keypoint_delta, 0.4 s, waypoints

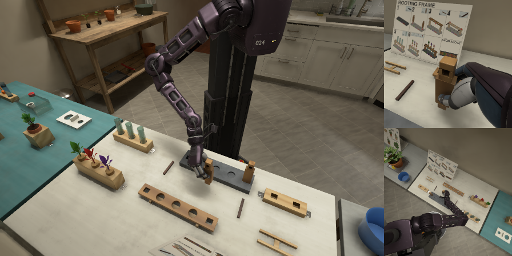R 57 616 449, 51 82 -27, -46 0 -89, 16, tips 13 26 104, 20 54 105, 6 54 105, -8 35 47, -18 35 43. Base. Camera 724, 0 66 75, 100 0 0

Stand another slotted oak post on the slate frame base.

R443503584495499488509499514t501511497i499495498m500495498r500500500l500500500 B500500501
